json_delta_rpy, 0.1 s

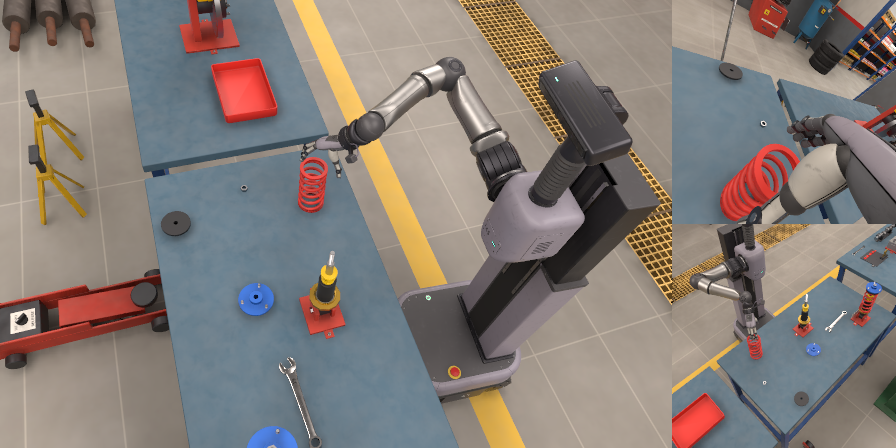R 509 -303 215, 17 18 -97, 76 -65 1, 81, tips 13 -17 100, 18 95 101, 3 96 102, -11 96 99. Base. Camera 782 584 1349, -20 -51 -83, -97 23 9

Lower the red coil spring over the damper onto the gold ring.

{"arm": {"position": {"x": -0.5, "y": -8.3, "z": -1.4}, "rotation": {"roll": -0.7, "pitch": 0.6, "yaw": 0.0}}}
